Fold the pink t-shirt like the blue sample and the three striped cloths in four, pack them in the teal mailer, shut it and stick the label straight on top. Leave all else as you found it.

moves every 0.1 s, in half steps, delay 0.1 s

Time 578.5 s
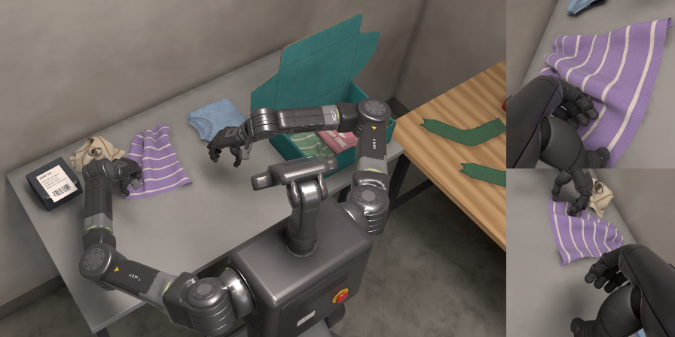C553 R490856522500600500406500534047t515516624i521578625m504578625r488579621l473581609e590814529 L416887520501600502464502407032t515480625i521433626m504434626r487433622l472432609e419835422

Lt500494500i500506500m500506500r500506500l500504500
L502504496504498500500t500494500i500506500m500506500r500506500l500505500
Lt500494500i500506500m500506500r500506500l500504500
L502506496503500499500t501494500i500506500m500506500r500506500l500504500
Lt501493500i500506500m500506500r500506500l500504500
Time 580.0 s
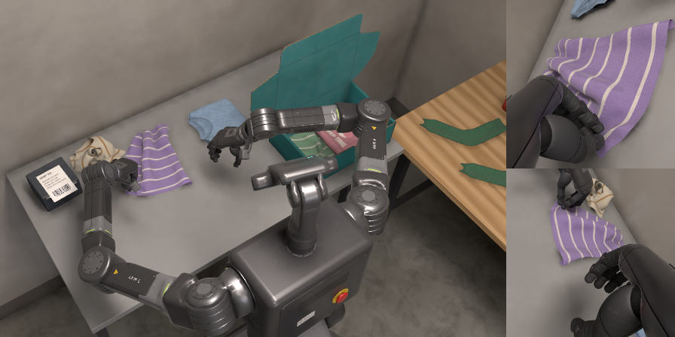C553 R490856522500600500406500534047t515516624i521578625m504578625r488579621l473581609e590814529 L416887520502600505464506407000t515465625i522453625m503451626r487453621l473451609e419836420

Lt507452471
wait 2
L502500496
L502494496498500499500
L500484494496500500500
L500474496495500502500
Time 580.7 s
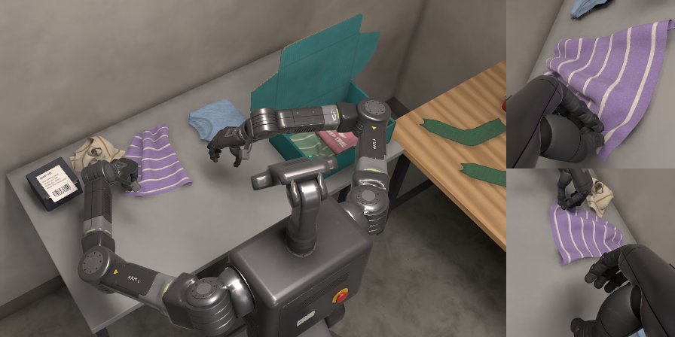C553 R490856522500600500406500534047t515516624i521578625m504578625r488579621l473581609e590814529 L416886520502600504464504407000t515464625i522451625m504452626r487453621l473451609e418835420

L500472496
L502478496497500501500
L502488496
hold
hold
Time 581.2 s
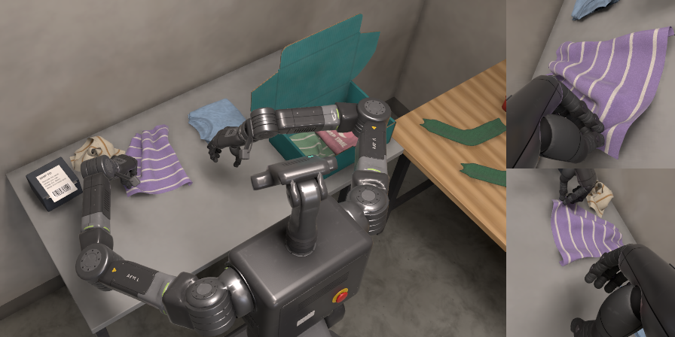C553 R490855522500600500406500534047t515516624i521578625m504578625r488579621l473581609e590814529 L416883519501600502464502407000t515464625i522451625m504452626r487453621l473451609e418833420

hold
hold
hold
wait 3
L501494498
R499500497 L502488496499498502500
